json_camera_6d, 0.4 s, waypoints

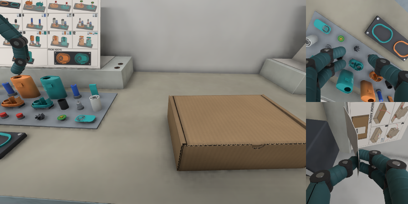R 784 -51 239, 44 -30 85, -3 -95 -32, 0, tips 0 -4 144, 12 8 146, -12 7 146. L -300 -68 254, 0 83 55, -88 26 -39, 34, tips 0 26 146, 12 -26 147, -12 -25 147. Base. Head 0 33. Camera 252, 0 -84 -55
{"right": {"position": [0.784, -0.051, 0.239], "rotation": [-0.898, -0.117, 0.425, -0.029, -0.946, -0.322], "gripper": 0.000, "thumb": [0.000, -0.004, 0.144], "index": [0.012, 0.008, 0.146], "middle": [-0.012, 0.007, 0.146]}, "left": {"position": [-0.300, -0.068, 0.254], "rotation": [0.472, 0.488, -0.734, -0.881, 0.262, -0.393], "gripper": 0.034, "thumb": [0.000, 0.026, 0.146], "index": [0.012, -0.026, 0.147], "middle": [-0.012, -0.025, 0.147]}, "base": [0.000, 0.000, 0.000], "head": [0.000, 0.579]}

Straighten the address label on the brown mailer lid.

{"right": {"position": [0.643, -0.088, 0.274], "rotation": [-0.879, -0.143, 0.454, -0.012, -0.947, -0.321], "gripper": 0.000, "thumb": [0.000, 0.021, 0.128], "index": [0.012, -0.015, 0.134], "middle": [-0.012, -0.015, 0.134]}, "left": {"position": [-0.300, -0.069, 0.254], "rotation": [0.472, 0.488, -0.734, -0.881, 0.263, -0.393], "gripper": 0.035, "thumb": [0.000, 0.026, 0.146], "index": [0.012, -0.025, 0.147], "middle": [-0.012, -0.026, 0.147]}, "base": [0.000, 0.000, 0.000], "head": [0.000, 0.578]}
